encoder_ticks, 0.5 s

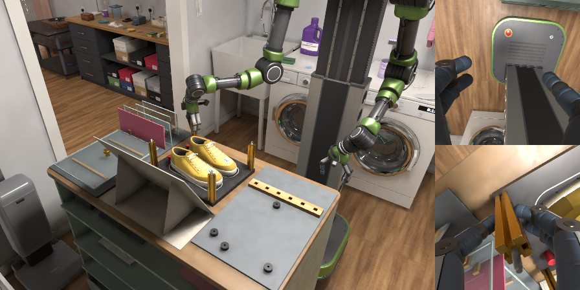R joints 32 3 90 -34 -89 -96, 397 -479 958, 5 9 -100, 45 89 10, 21, tips 0 -17 144, 12 15 145, -12 28 146. L joints -5 -34 95 45 -65 75, 186 140 827, 0 0 -100, 0 -100 0, 83, tips 0 51 145, 12 -49 147, -12 -50 146. Torso joints 839. Base. Camera 1411 401 1748, -67 -49 -55, -59 81 0
2416,2081,3072,1660,1033,956,21,0,-17,144,12,15,145,-12,28,146,1988,1666,3130,2555,1305,2896,83,0,51,145,12,-49,147,-12,-50,146,839,0,0,2048

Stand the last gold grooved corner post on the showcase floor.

2416,2080,3076,1660,1029,954,25,0,-20,145,12,18,146,-12,30,146,1988,1666,3129,2555,1305,2896,84,0,51,145,12,-49,147,-12,-50,146,839,0,0,2048
